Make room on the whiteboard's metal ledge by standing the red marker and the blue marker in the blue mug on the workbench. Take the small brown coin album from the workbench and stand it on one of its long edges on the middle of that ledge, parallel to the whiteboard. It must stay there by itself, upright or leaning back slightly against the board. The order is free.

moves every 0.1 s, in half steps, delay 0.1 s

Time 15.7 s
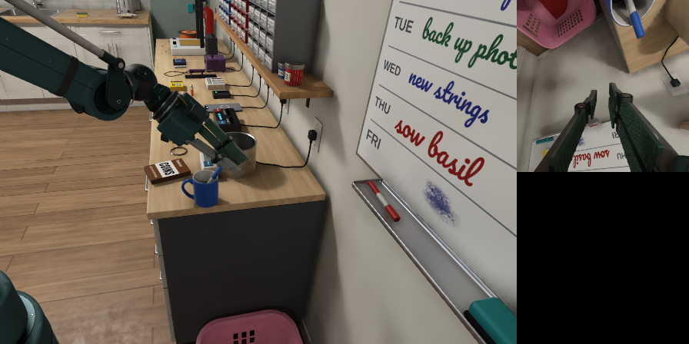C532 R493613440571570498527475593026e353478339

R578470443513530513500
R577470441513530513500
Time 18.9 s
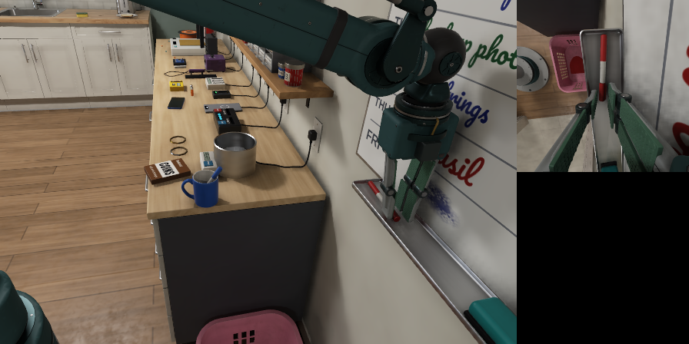C532 R577605388509600503599491514023e417487360

R500504500
hold
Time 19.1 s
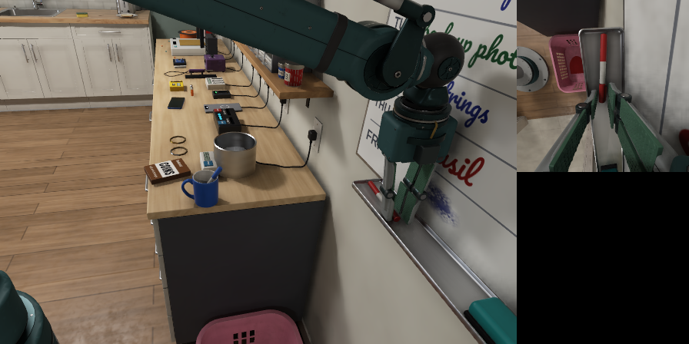C532 R577605388509600503599491514024e417487360

R500500500500500500476
R500500500
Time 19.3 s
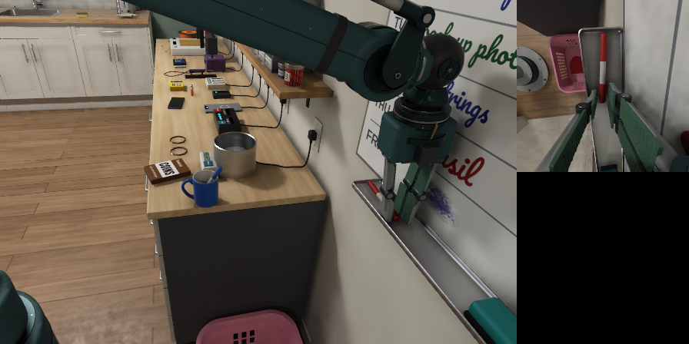C532 R577606388509600503599491514023e417487360

hold
hold
hold
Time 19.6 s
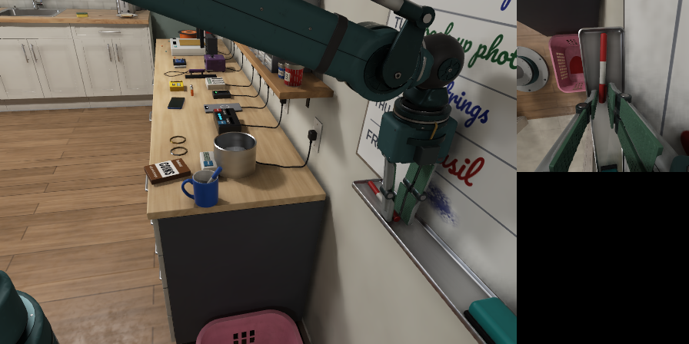C532 R577605388509600503599491514016e417487360

hold
hold
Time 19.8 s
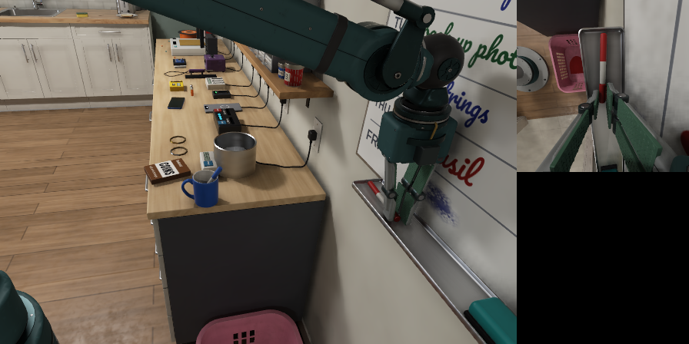C532 R577606388509600503599491514015e417487360

hold
R492476498
R477454498497498499500
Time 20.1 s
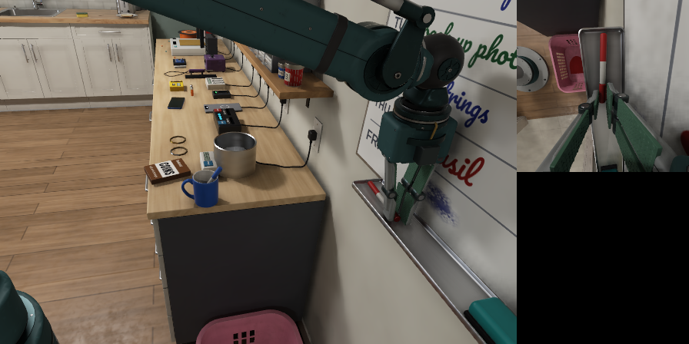C532 R577605388509600503599491514015e416487360

R449450502493492493500
R424462508490488488500
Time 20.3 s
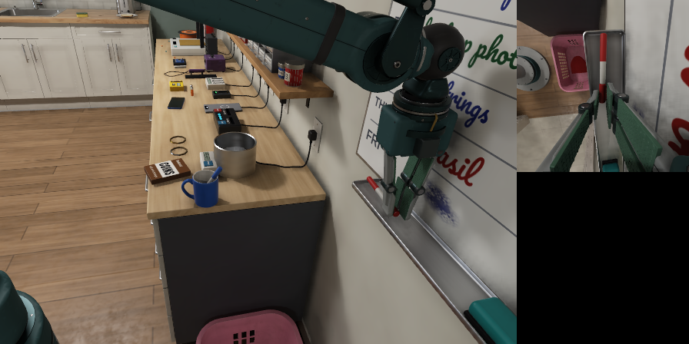C532 R573599388509600502598490515015e409485359

R404470517488484484500
R402482525485480484500
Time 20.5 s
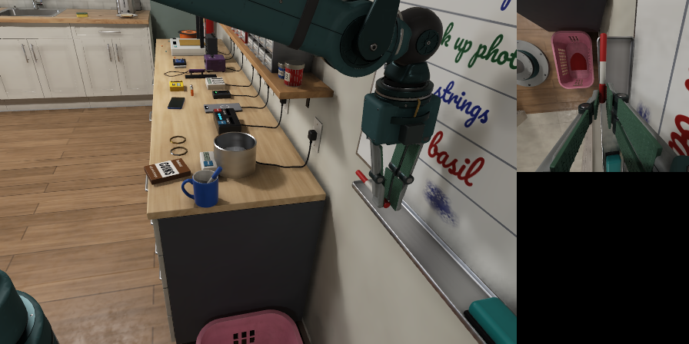C532 R564595389515599498597485521015e396481358

R409494539482478483500
R417502553480476484500
